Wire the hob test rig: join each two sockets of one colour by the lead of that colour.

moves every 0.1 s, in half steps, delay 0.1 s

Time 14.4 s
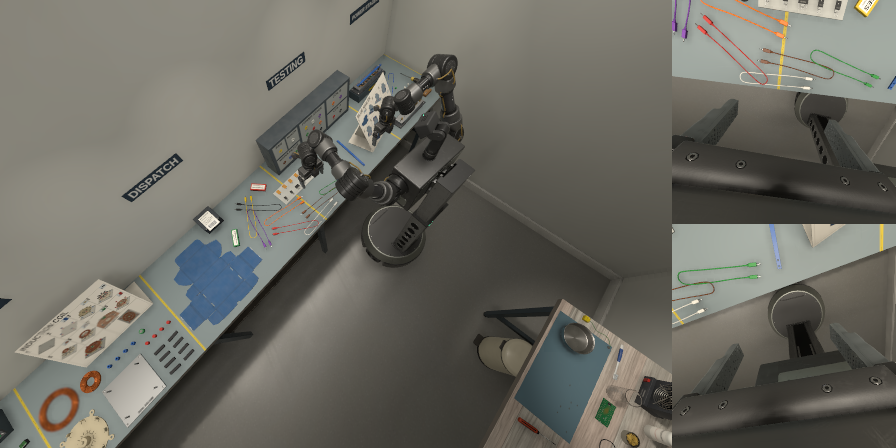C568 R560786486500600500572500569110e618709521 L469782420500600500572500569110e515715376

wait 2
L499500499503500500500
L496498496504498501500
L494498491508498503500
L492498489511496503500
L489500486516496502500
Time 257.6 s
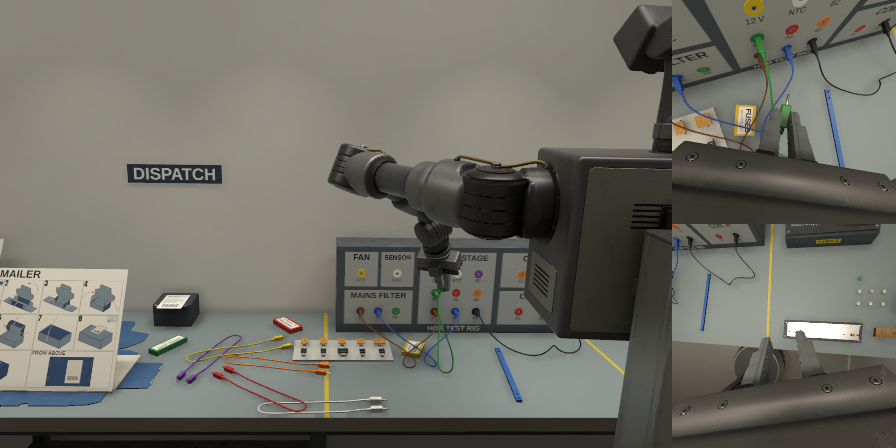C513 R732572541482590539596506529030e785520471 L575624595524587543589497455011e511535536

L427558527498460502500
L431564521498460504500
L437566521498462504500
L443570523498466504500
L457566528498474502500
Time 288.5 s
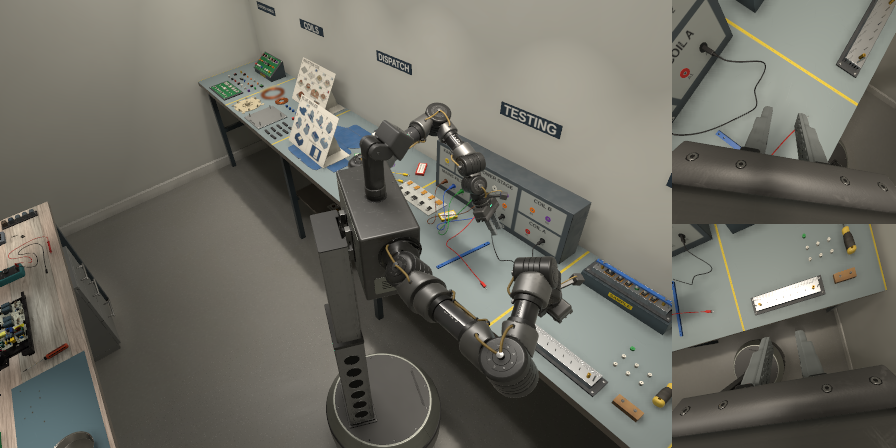C542 R619776445533590527552506415030e565724376 L619818574540586469440499420030e570731647

hold
hold
L501500498
hold
hold
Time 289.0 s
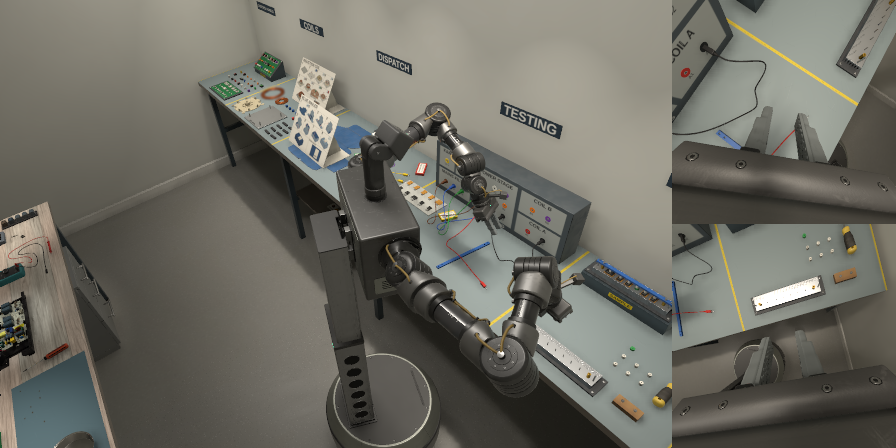C542 R619776445533591527552506415030e565724376 L619818574540586469440499420030e569731647

hold
hold
L494510490500506500500
L489524480501512503500
L482542467501520503500
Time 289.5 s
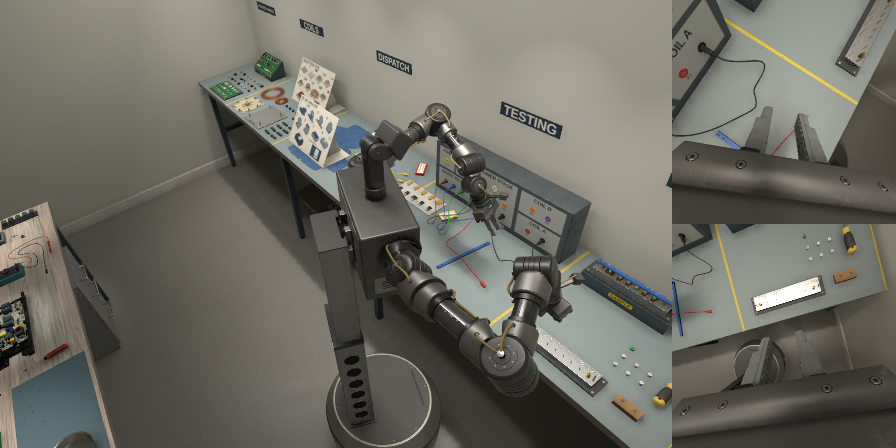C542 R619776445533591527552506415030e565724376 L619819573539586468439499421030e570731647

L478556458500528504500
L473568447500534504500
L470576444501538503500e524554466
L471584446500538500500e524556463
L472592452500536500500
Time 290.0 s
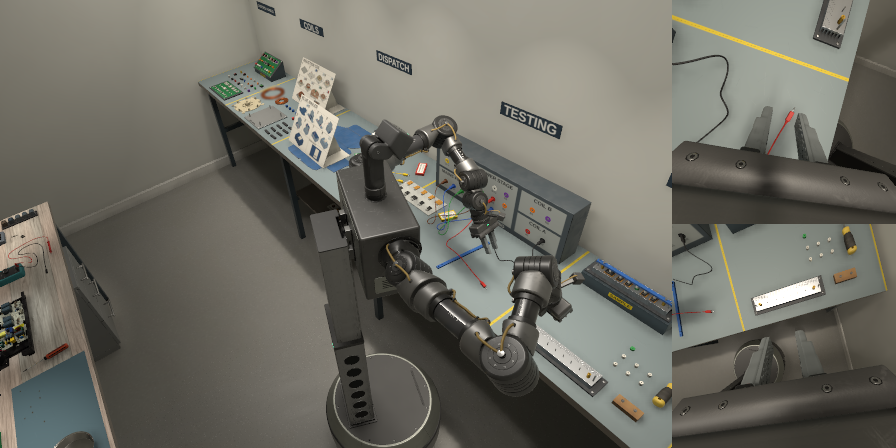C542 R619776445533591527552506415030e565724376 L613835561527587460420498440030e574742641

L478596462503532499500
L486588476504528498500
L493572489504520498500
L495552497502514497500
L498526496501506498500
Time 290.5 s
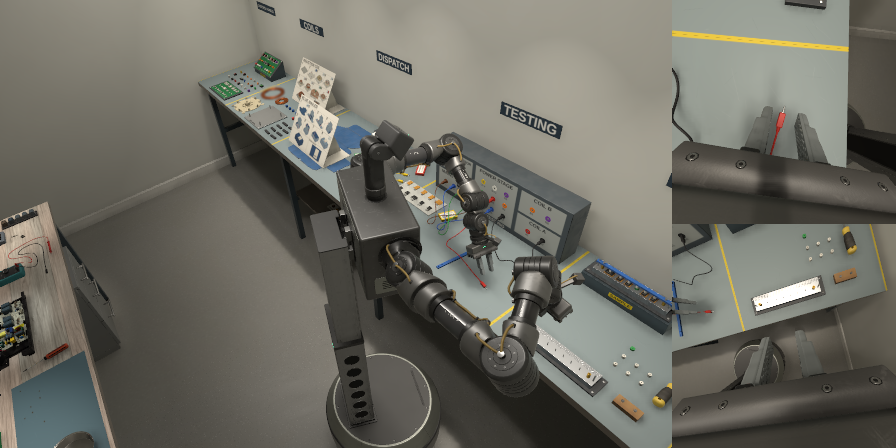C542 R619776445533591527552506415030e565724377 L609855554518588457408499460030e578757633

hold
L500500500
hold
hold
L498512503500502500500e501500498
L496526507500504500500
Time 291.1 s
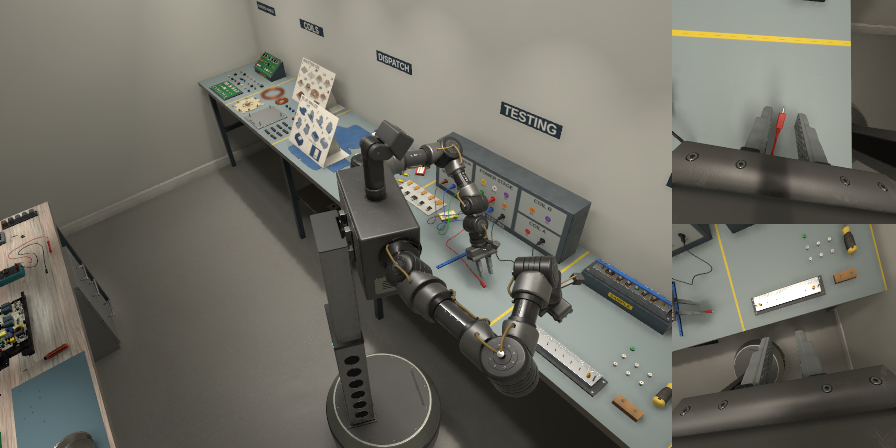C542 R619776445533591527552506415030e565724377 L608858554518588456407500462030e578760632

L492544509500506500500
L491552511500508500500
L492552509500506500500
L495546504500504500500
L498538499e489538496
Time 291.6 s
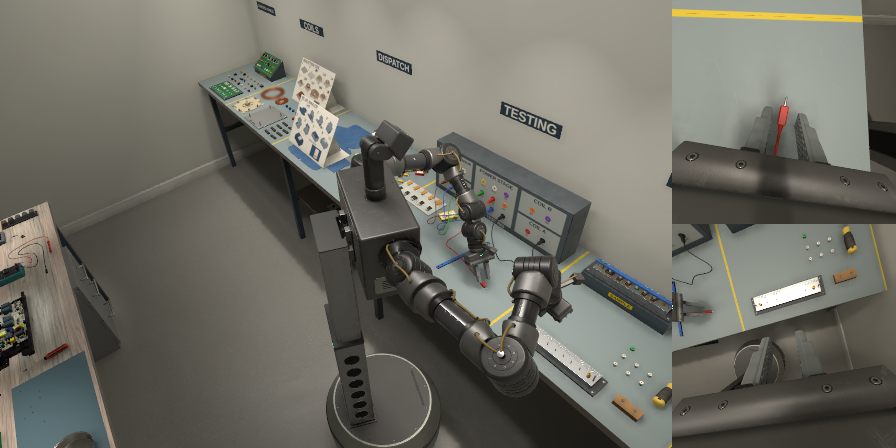C542 R619776445533591527552506415030e565724377 L607869556515588456406500467030e577766631

L499530497e488536498
L500516500
hold
hold
L500500500
hold
L500500500500500500470
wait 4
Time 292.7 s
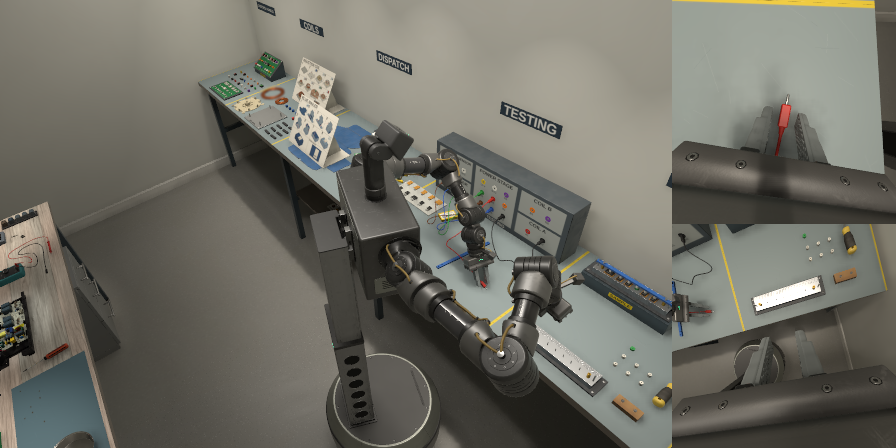C542 R619776445533591527552506415030e565724376 L607875556515588456405500468030e575773630

hold
hold
hold
L500490500
L500472500
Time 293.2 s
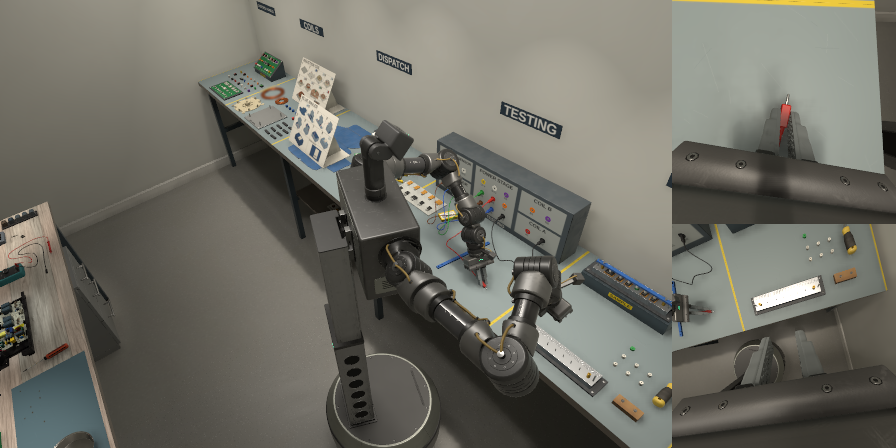C542 R619776445533591527552506415030e565724376 L607875556515588456405500468011e575773630

L504452505502494501500
L509438512502484504500
L516434521505474507500
L519440527506468510500e506452513
L520450530506464510500e507456508
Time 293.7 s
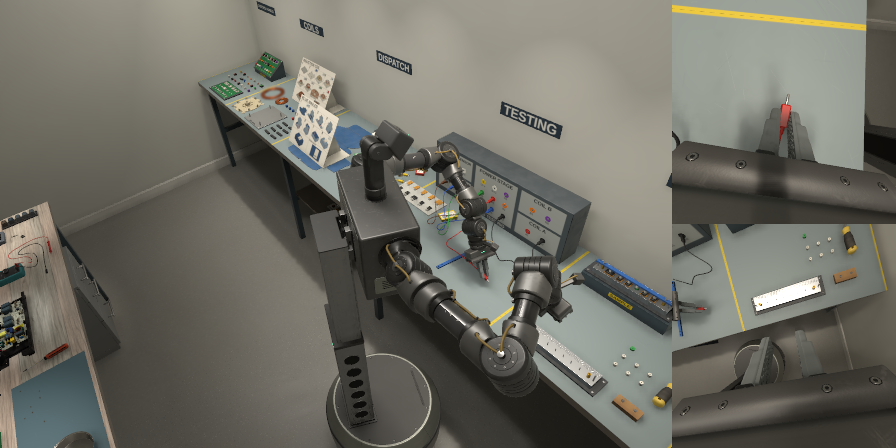C542 R619776445533591527552506415030e565724376 L609863558517589459409499458011e576765634

L525452533507460508500
L525456533507460508500
L527458534506460506500
L527464534507460504500
L530466536506460501500
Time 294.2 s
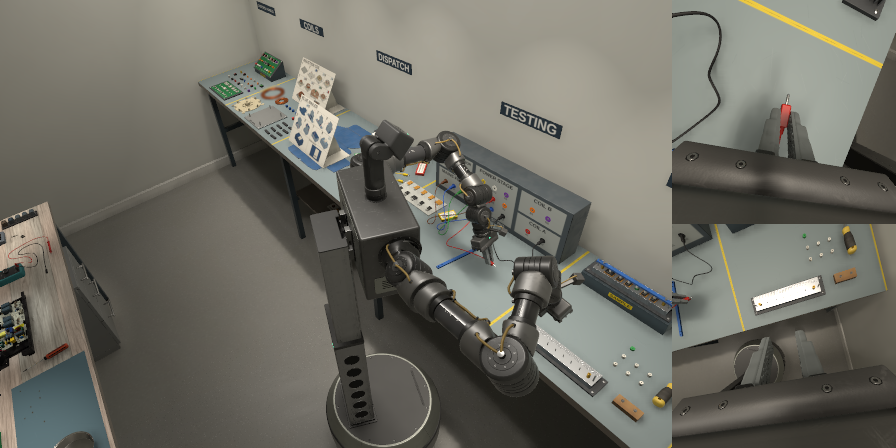C542 R619776445533591527552506415030e565724376 L614851566522593470428495431011e577755636

L530472536506460501500
L530478536504460500500e506480494
L533484535504458500500e509482489
L533488535505458499500
L532492532504460498500
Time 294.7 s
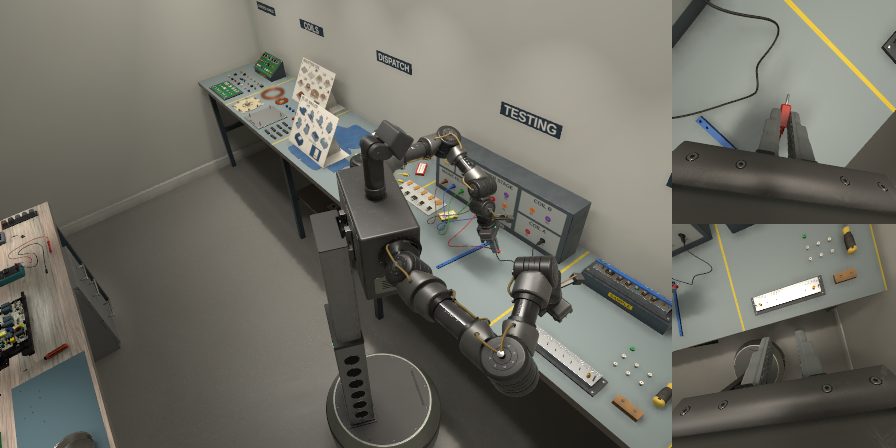C542 R619776445533591527552506415030e565724376 L622845575530594484456498410011e578750635

L534494533503460495500
L534498533503460495500
L535502532503460495500
L534504529503460495500
L532506528503460495500e512506475
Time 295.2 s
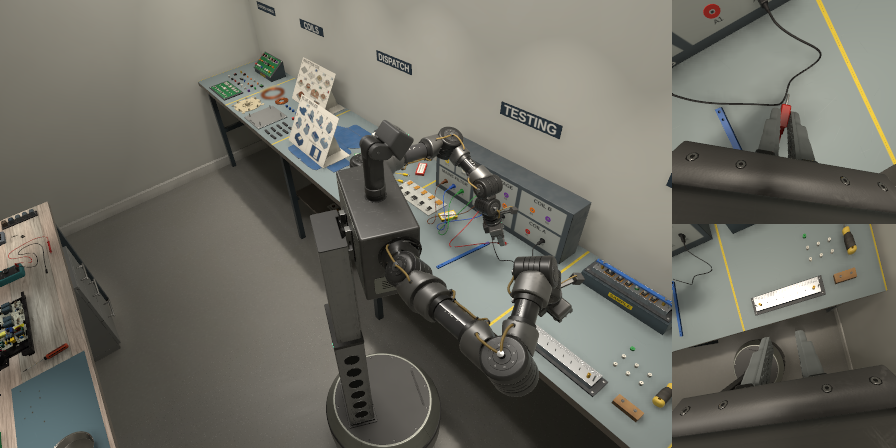C542 R619776445533591527552506415030e565724376 L630844583536593498489501401011e579751633

L530506524501462494500e511506476
L528508523501462494500
L525510521501464494500
L523510520501466494500
L522510517500468493500
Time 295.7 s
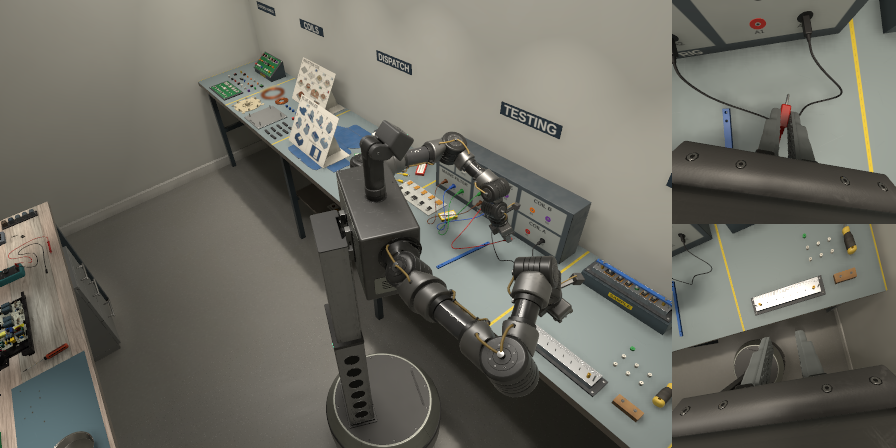C542 R619776445533591527552506415030e565724377 L638846589539591512523503403011e582753627

L522512517500468493500e503532479
L524514518500468493500e500540479
L528518520501468494500e500546477
L533526526501472494500e497548477
L540536527500482496500e493554480
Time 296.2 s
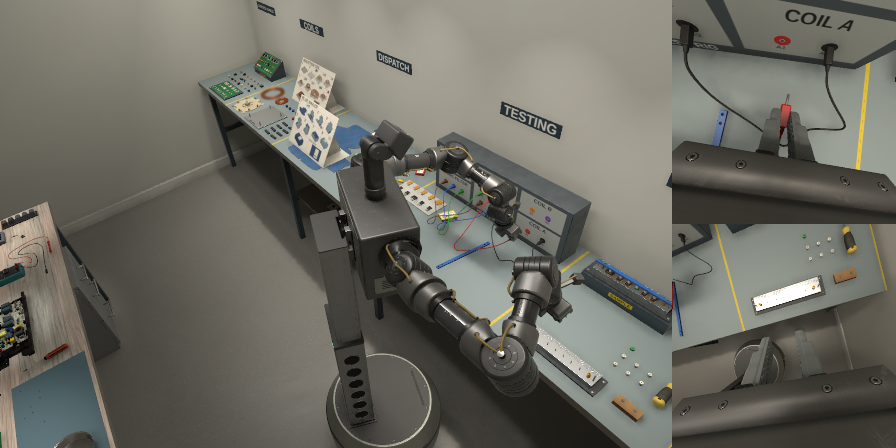C542 R619776445533591527552506415030e565724376 L644849593539589522549500413011e582761622

L537540528e490550485
L533538526501498498500e492538486
L524526518
hold
hold
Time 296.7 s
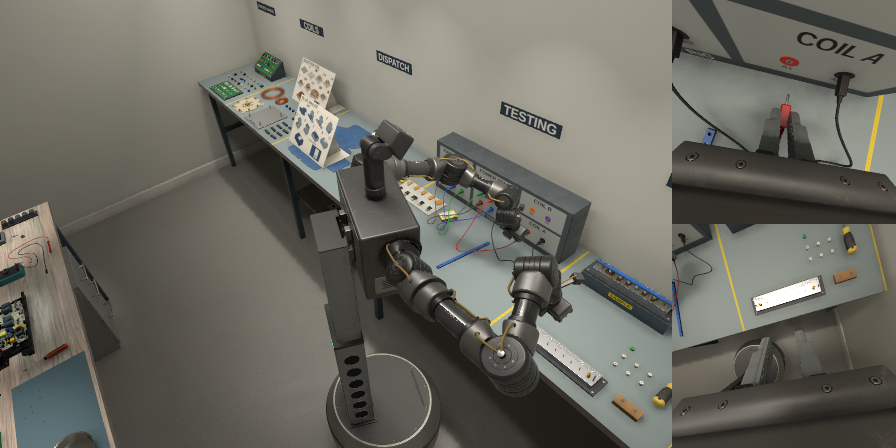C542 R619776445533591527552506415030e565724376 L653858600538588526556500417011e581771617

L500498500
hold
L501500503
L507500511
L516500521
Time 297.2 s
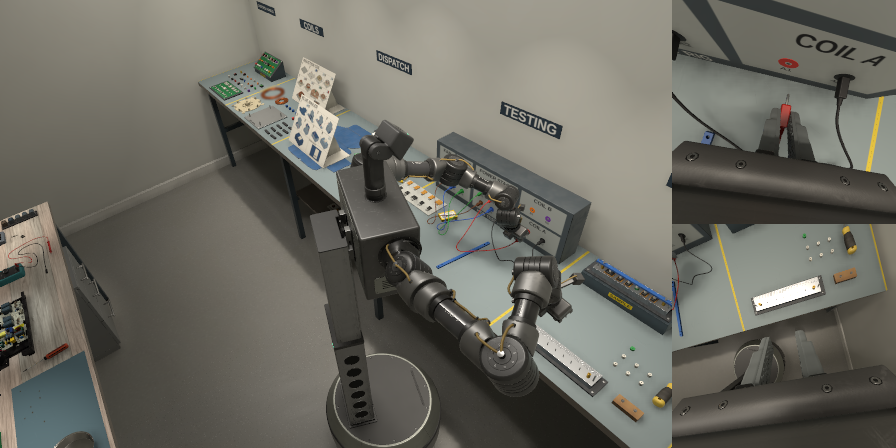C542 R619776445533591527552506415030e565724376 L653858600539588526556500417011e581771617

L520500525
L523500525
L520498521
L517498514
L514498508
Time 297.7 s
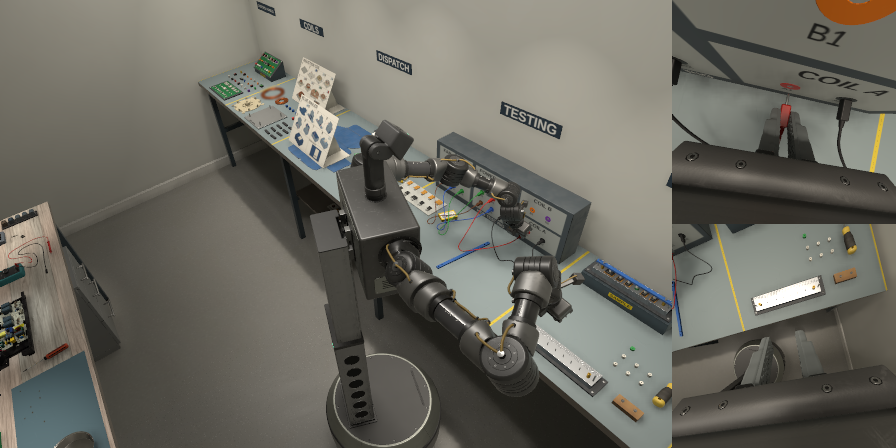C542 R619776445533591527552506415030e565724376 L658858605539588526556500417011e582771616

L512500507
L512500507
L511500509
L510500506
hold
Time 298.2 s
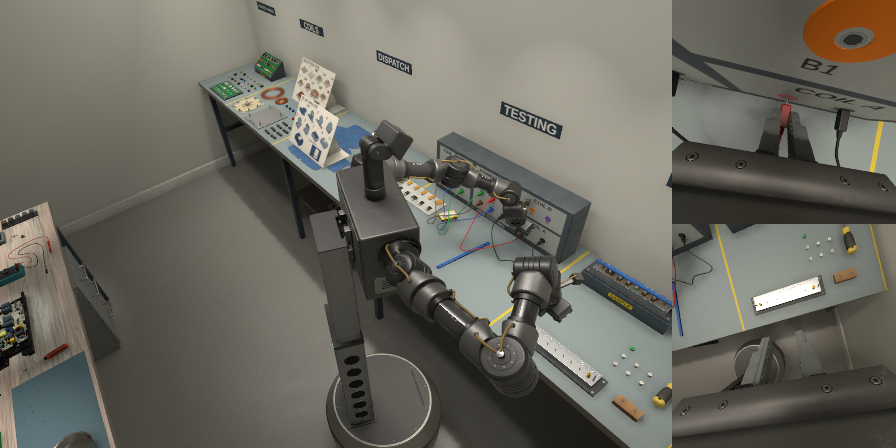C542 R619776445533590527552506415030e565724376 L661858607539588526556500417011e582771613

L505500503
hold
hold
L510500506502500497500
L518500513503500495500
L525500517503500495500
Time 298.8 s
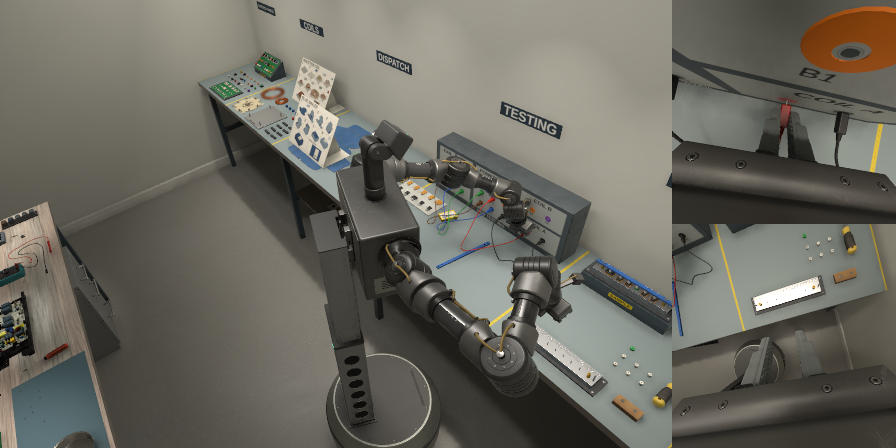C542 R619776445533590527552506415030e565724376 L661858608539588527556500417011e583771613

L529500519503500495500
L523500516503500495500
L522500515
L514500508500500496500
L505500503498498499500
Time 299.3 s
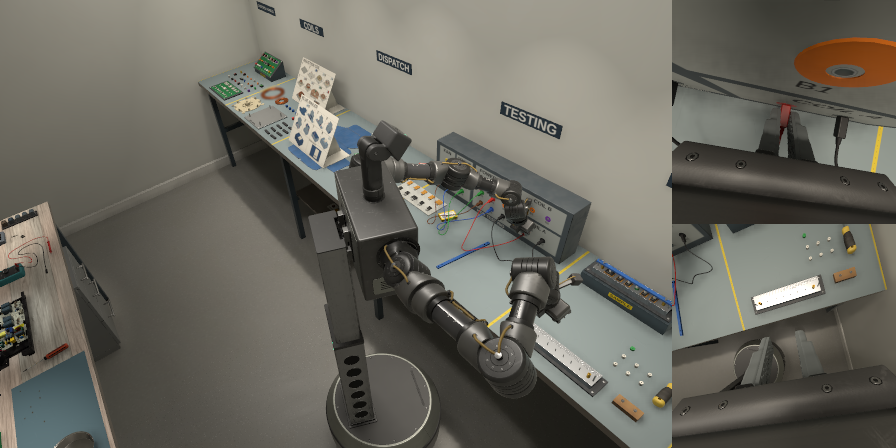C542 R618776445533590527552506415030e565724376 L662858608539588527555501417011e583771610

L500500500
L497500498
hold
L498500499
L505500503501500498500
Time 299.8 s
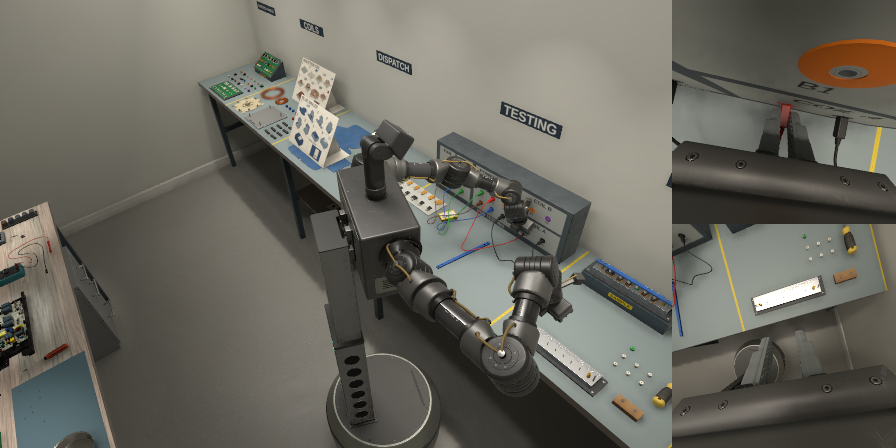C542 R620776445533591527552506415030e565724376 L662858608539588526556500417011e583771613

L512500507502500497500
L517500510
L518500513503500495500
L520500514
hold
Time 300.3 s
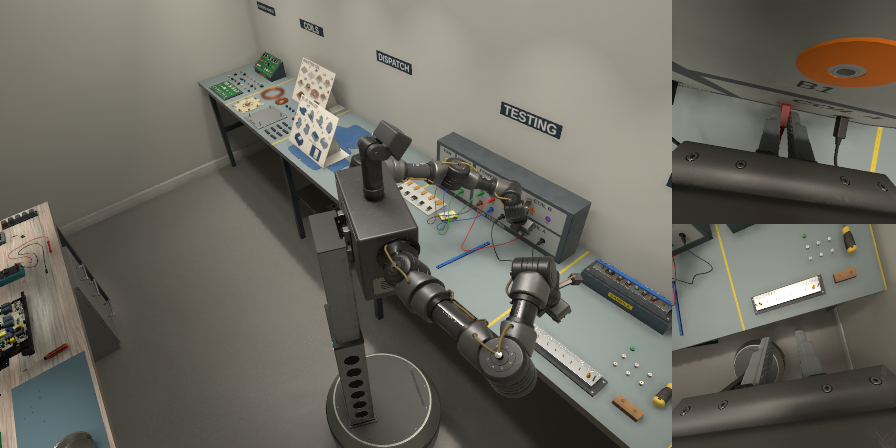C542 R618776445533590527552506415030e565724376 L662858608539588527556500417011e583771610

hold
L510500506503500495519
L502496501
L493486496
L485470489499500497500e496478535
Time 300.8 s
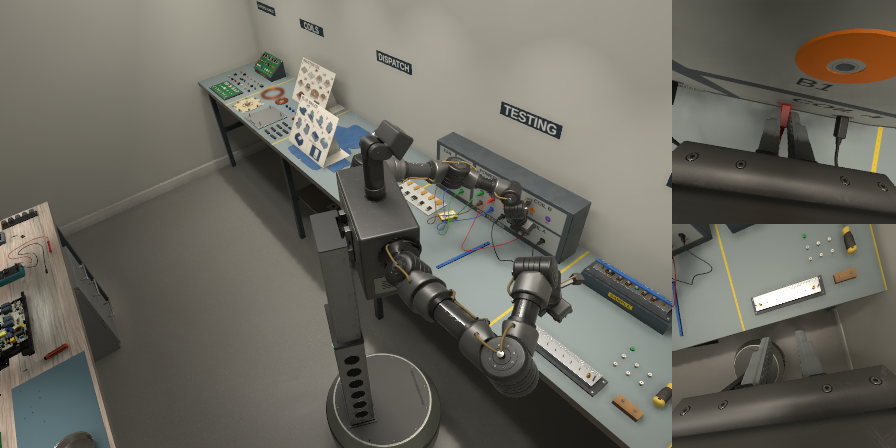C542 R619776445533590527552506415030e565724376 L662858608540588527556501417011e583771612

L469446478496506500500e495466548
L454420467492512502500e490454566
L447424467487520506500e483458571
L451432469481526510500
L457438471477530508500
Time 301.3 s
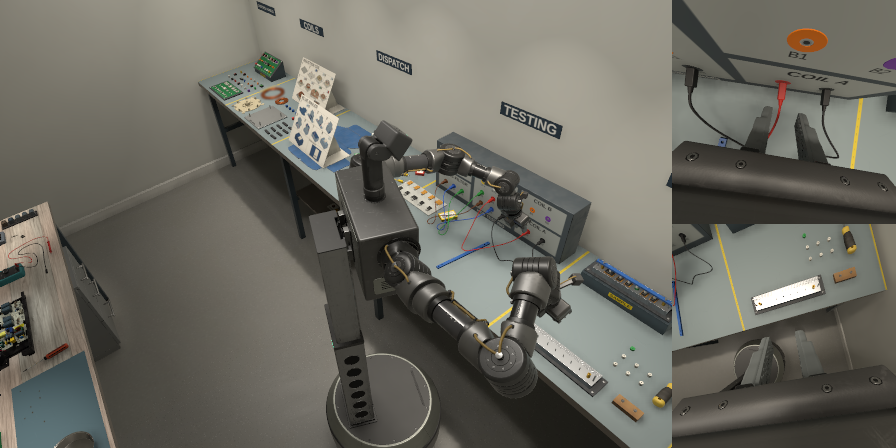C542 R618776445533590527552506415030e565724376 L654844602540590517547496412030e581764624

L455446470477532503500
L453458469481532496500
L447474467486534492500
L440490468492536491500
L437496469494536490500e459504551
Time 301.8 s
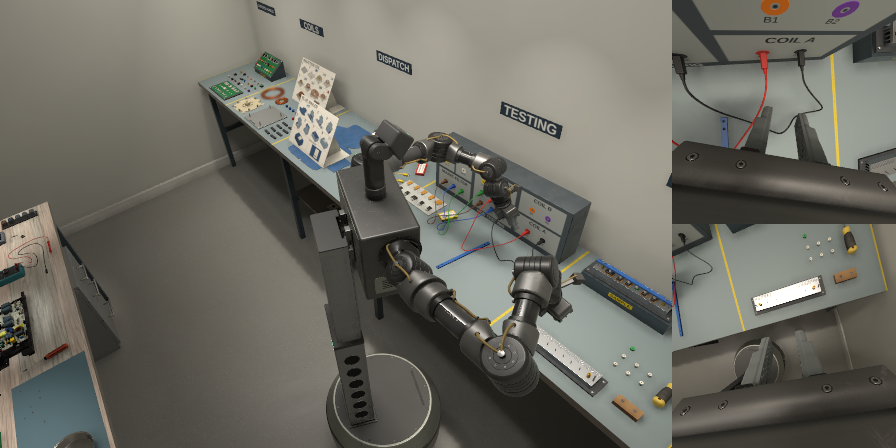C542 R619776445533591527552506415030e565724377 L642834594542590492521482404030e572760642

L436500470497536494500e463502544
L441500473498532496500
L452500479499526497500
L465500485499518497500
L480500491
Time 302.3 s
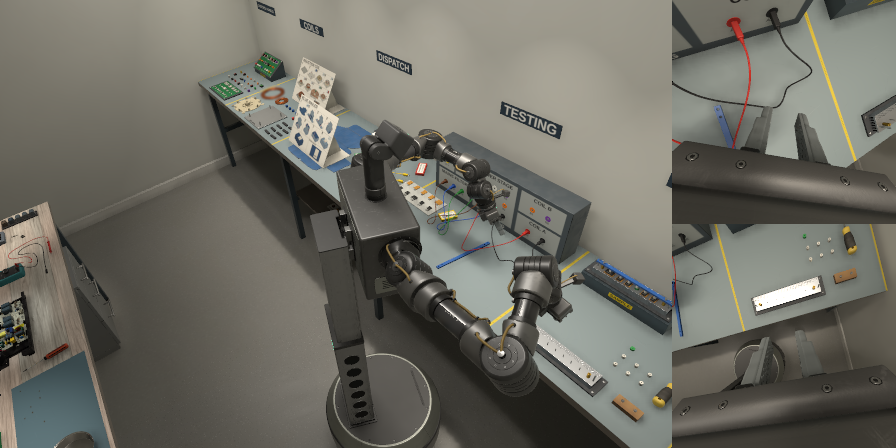C542 R619776445533591527552506415030e565724376 L628834588543588479494480402030e563761651

L493500496500504500500
hold
hold
hold
B500500498
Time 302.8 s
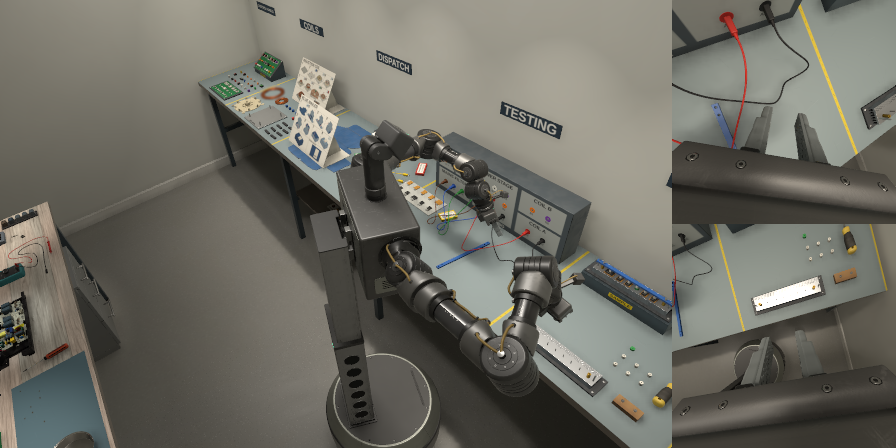C542 R619776445533591527552506415030e565724376 L627834587543588478491480402030e562761652

B500500492
B500500483
B500500474
B500500465
R498500496 L500498496 B500500457
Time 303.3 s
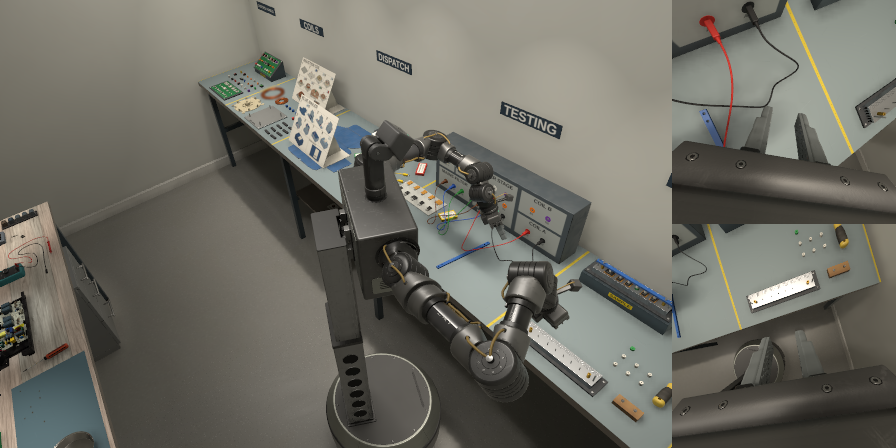C542 R615776439534591525547506412030e559724374 L630834580542588476486479403030e568761649

R498500496 B500500449
B500500442
L498500499 B500500436
R498500499 B500500430
L499500497 B500500426
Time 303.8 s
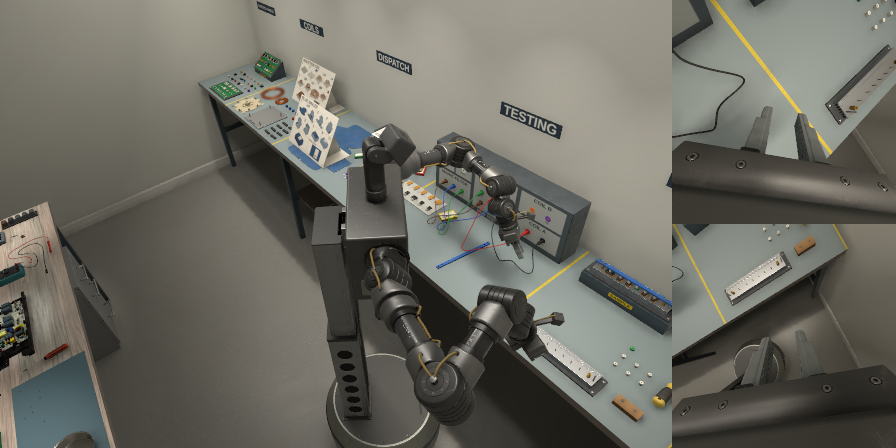C542 R596776415539591517528506404030e529724363 L639834550536588468467480408030e591761632

B500500421
B500500418
B500500416
R497498501 B500500414
B500500414
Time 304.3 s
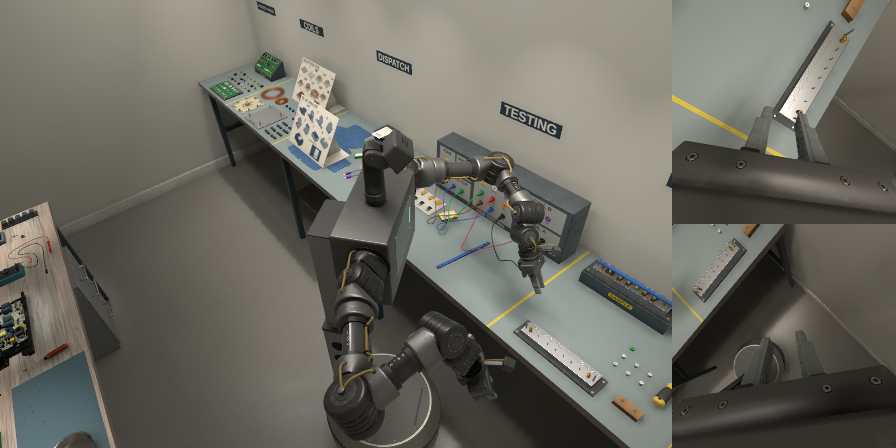C542 R561776389542591505499506400030e483724359 L642834505525588459441480422030e619761599

B500500416
B500500417
R500500500 B500500420
B500500424
B500500428
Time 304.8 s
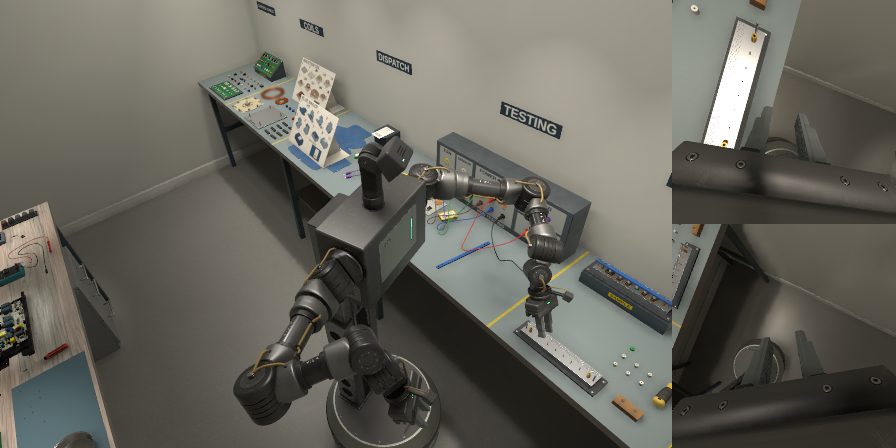C542 R518776375542590493469507405030e435724370 L631834461511588453421480443030e637761557

B500500432
B500500440
L501500503 B500500446
B500500454
R503500502 B500500461
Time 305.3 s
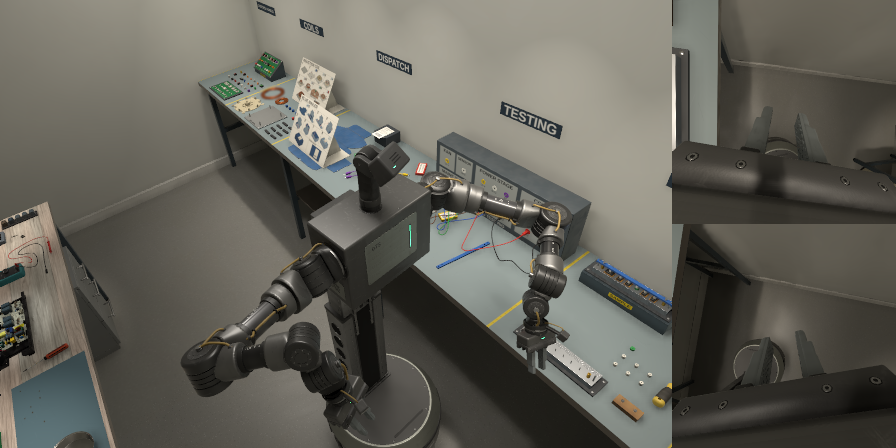C542 R485776372539590483449507414030e401724387 L614833432501588452410480462030e642761522

L503500502 B500500471
B500500479
R504498500 L503500502 B500500488
L502500504 B499500495
B494500500
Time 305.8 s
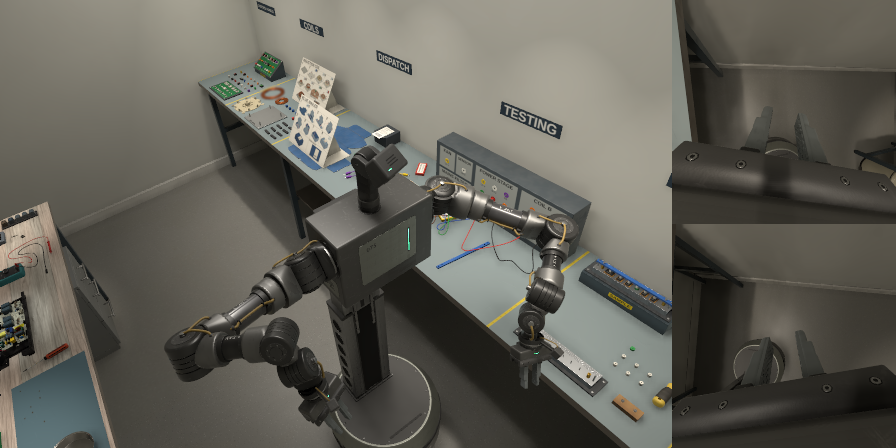C542 R473776374538590480442506419030e389724397 L606833422497588452407480470030e641761507

B486500500
B477500500
B468500500
B460500500
B453500500
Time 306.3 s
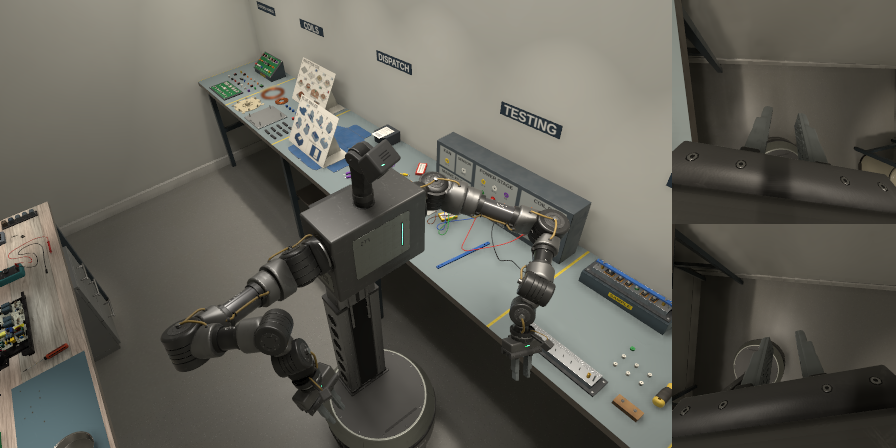C542 R467776382537591480442507419030e384724404 L601834431496588452407480470030e637761514

B447500499
B441500499
L499498502 B437500499
B432500499
B429500499
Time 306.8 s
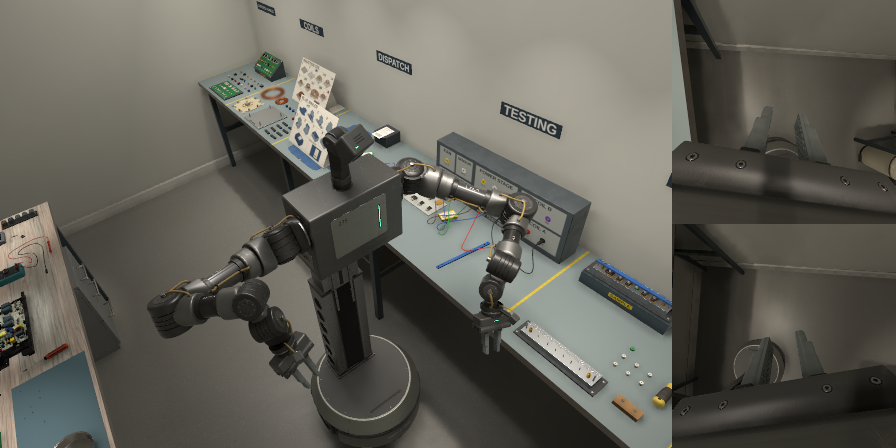C542 R450776407537591480441506419030e367724428 L584834455496588452407480470030e620761538

B428500499
B428500499
B427500499
B427500499
B430500499
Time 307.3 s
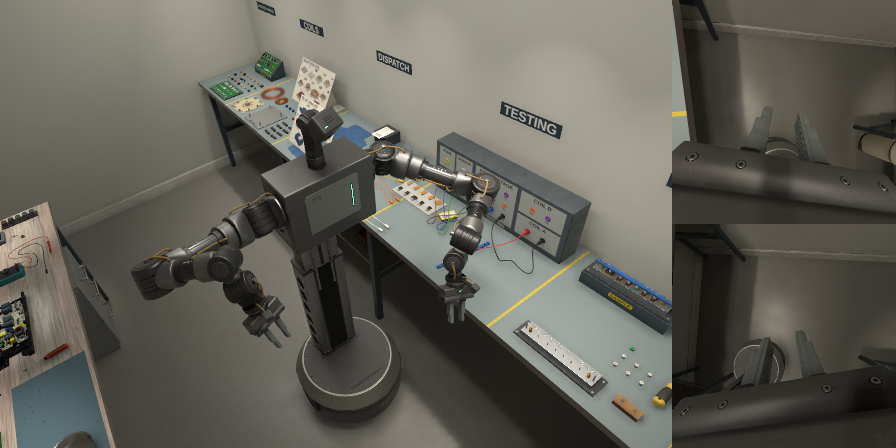C542 R428776439537591480441506419030e346724459 L562834487496588452407480470030e599761568

B433500499
B438500499
B443500499
B450500499
B456500499
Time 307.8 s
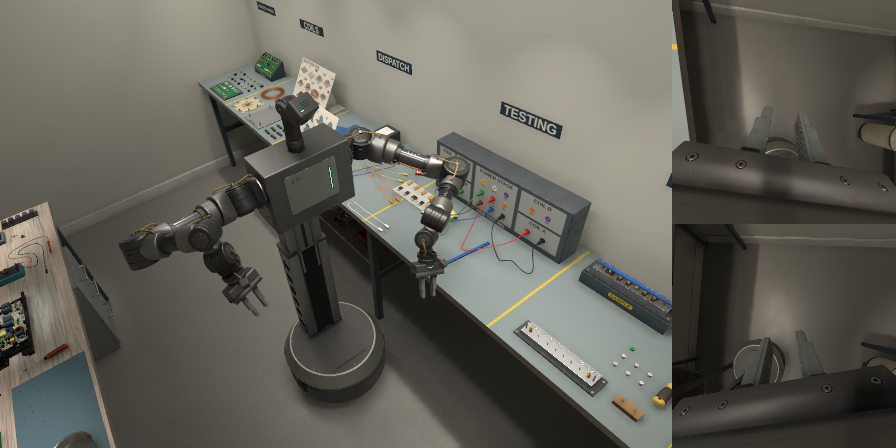C542 R408776467538590479441506420030e326724488 L542833514496588452407480471030e580761596

B463500499
B471500500
B479500500
B488500500
B496500501
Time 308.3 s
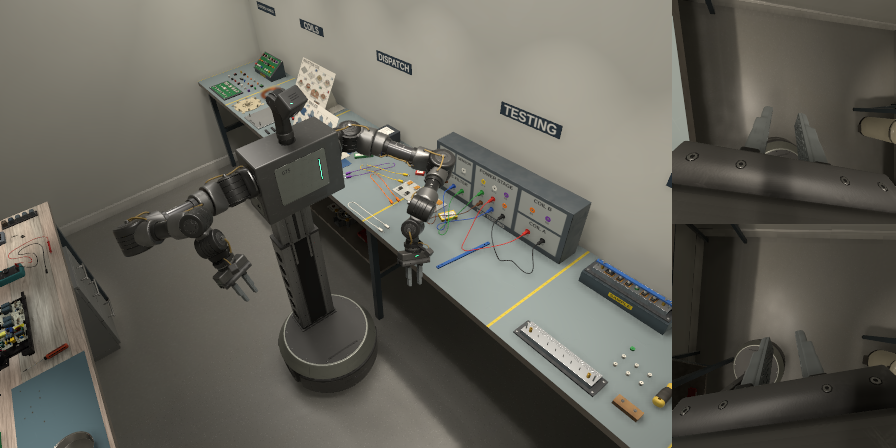C542 R399776481538590479441506420030e316724503 L533833528496588452407480471030e570761611

B500500506
B501500514
B500500522
R501498505 B500500530
R501498505 L501498505 B500500538
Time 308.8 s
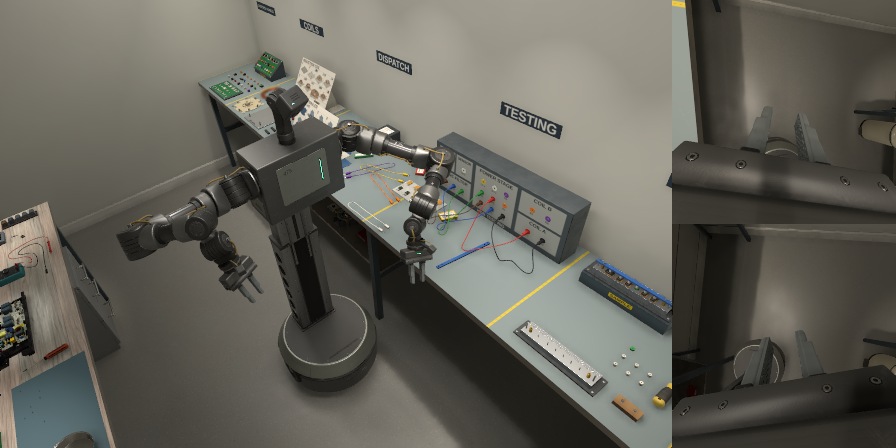C542 R406776479538591481444507417030e319724501 L538834532498588452408480467030e570761617

B500500545
R504500498 B500500552
L502502501 B500500557
R502500501 B500500564
B500500569
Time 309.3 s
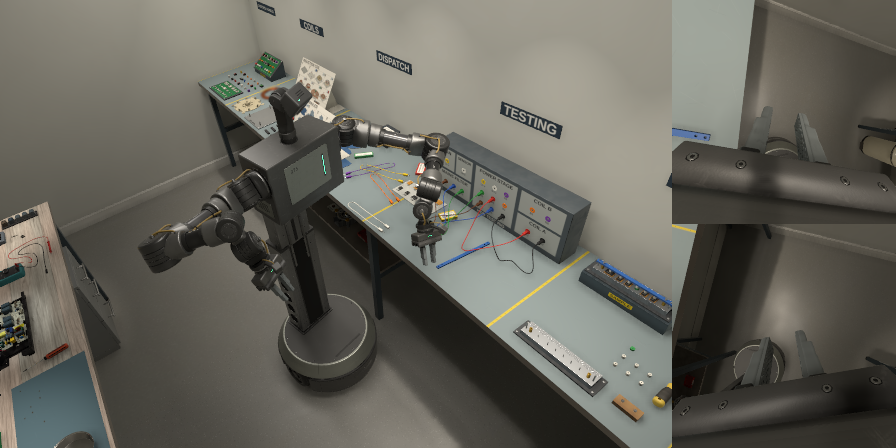C542 R433776479541591489460507408030e342724485 L553834556507588453416480450030e569761643

B500500573
R501498503 B500500578
R502500501 B500500582
B500500585
L501500503 B500500585
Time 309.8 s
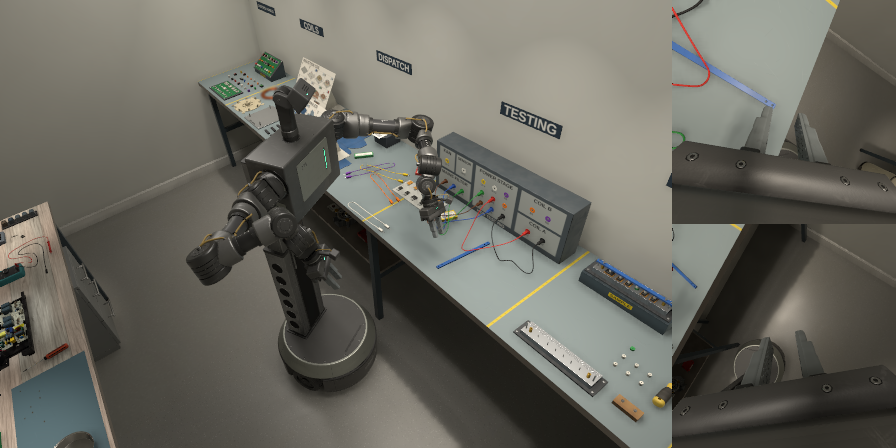C542 R473776489542591500487506401030e383724470 L567834595520588456433480429030e559761682

B500500585
B500500588
B500500588
B500500584
B500500582
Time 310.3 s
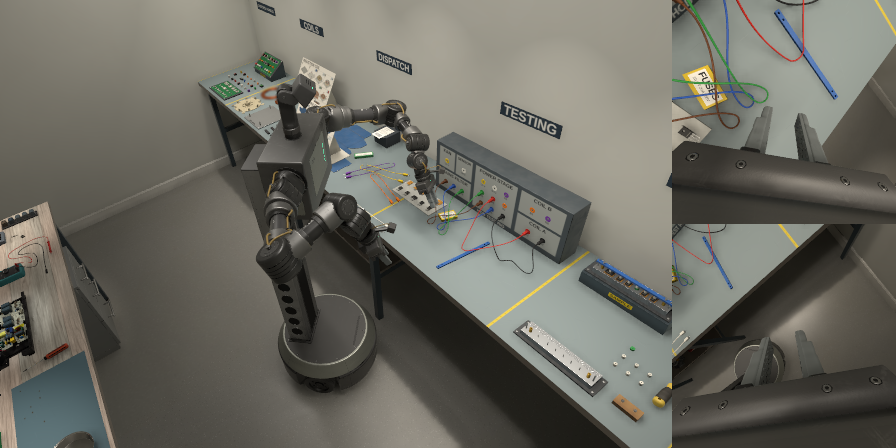C542 R510776509541591512515506401030e434724466 L570834638531588463455480413030e535761723

B500500579
L498498499 B500500578
B500500573
B500500567
B500500562
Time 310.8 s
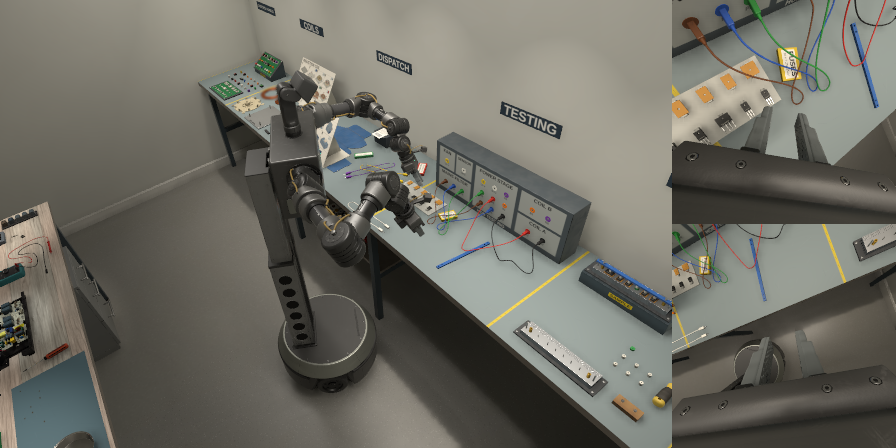C542 R541776543535591524545506411030e479724477 L559834684541588475484480403030e503761752

L499498497 B500500557
B500500549
R499498497 B500500542
L501500498 B500500535
R499500497 B500500527
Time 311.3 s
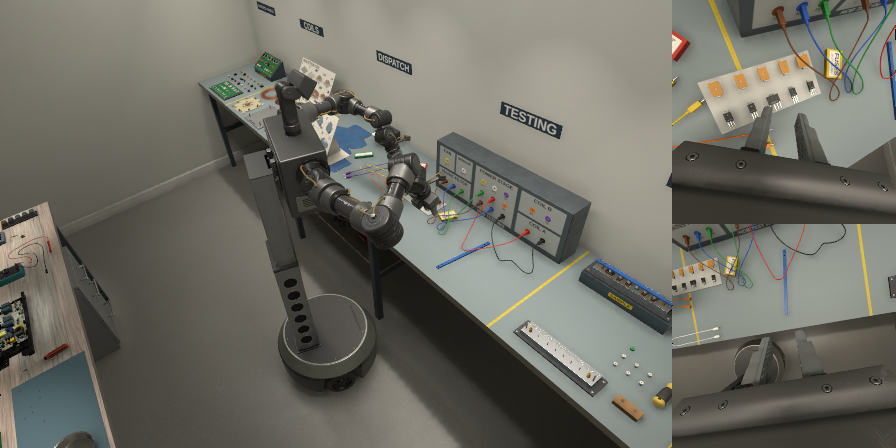C542 R554776565530591530560506420030e507724491 L547833706545588482501480402030e477761765

L501500498 B500500519
R499500497 B500500511
R498500496 L502500497
hold
R499500497
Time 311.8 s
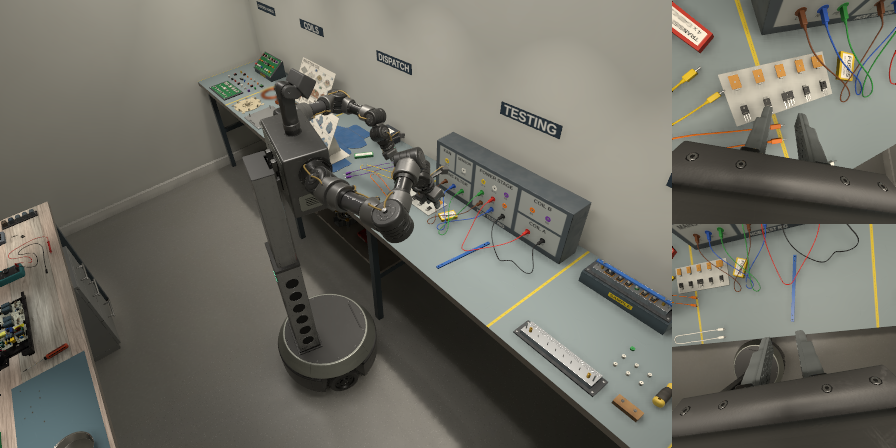C542 R557776573528591532565506424030e515724496 L542834714546588485507480402030e468761768

hold
hold
hold
L502504517502504501500
L503508534503510502500
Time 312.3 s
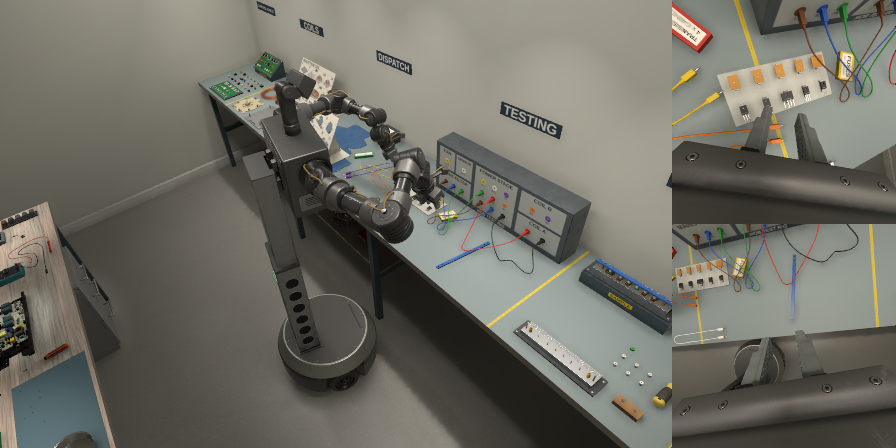C542 R557776573528591532564506424030e515724496 L542834714546588485507480402030e468761768

L508512558506516501500
L512516576509520501500
L513522595509524501500
L514526605510526499500
L515530606511528497500e484494512
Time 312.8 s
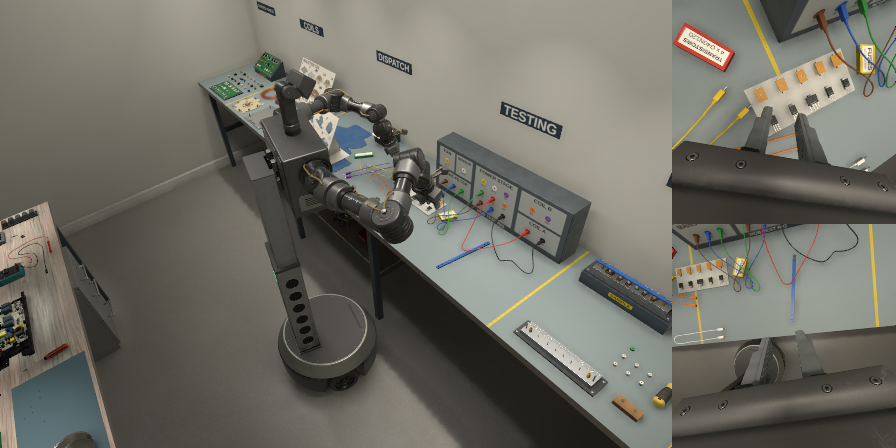C542 R557776572528591532564506424030e515724496 L545837729543589484493485401030e464761771

L516536601510530494500e492496507
L514546589511532493500
L509556572509534492500
L505562551508532493500
L502562536508530493500
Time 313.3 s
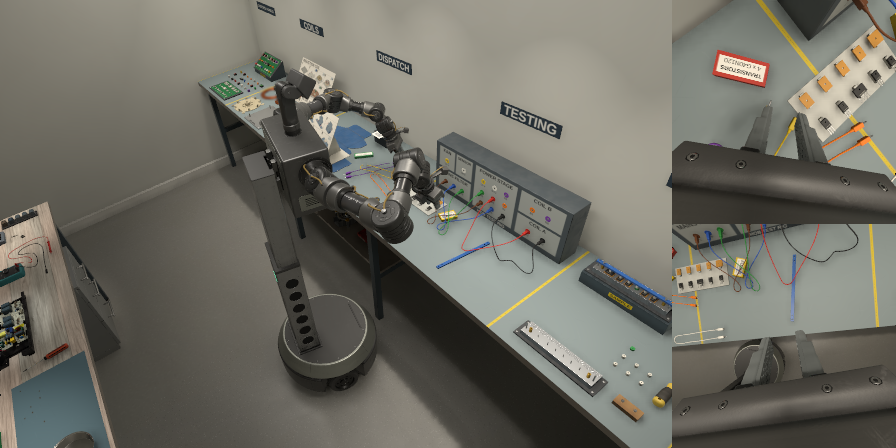C542 R557776572528591532564506424030e515724496 L548849753542588479464495407030e462762772

L501550519507524495500
L498536511505518496500
L500518504
hold
hold
